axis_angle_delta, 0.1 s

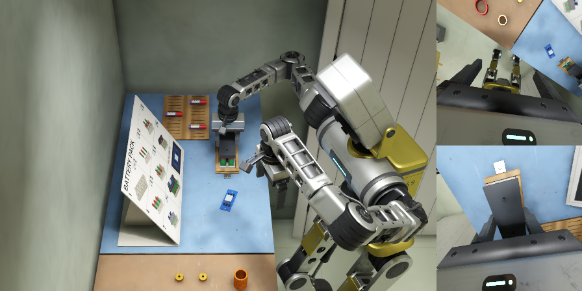R 281 -423 78, 1 0 -100, 94 -35 1, 55. L 340 24 335, 0 0 -100, 0 -100 0, 110. Base. Camera 831 918 1484, -26 -67 -70, -93 36 0

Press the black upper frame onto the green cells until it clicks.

right position: -0.1 0.0 -1.0; rotation: -0.52 -0.10 -0.85 0.1; gripper: 3.7
left position: 0.1 -0.1 0.0; rotation: 0.65 0.76 0.04 0.1
base: 0.0 0.0 0.0
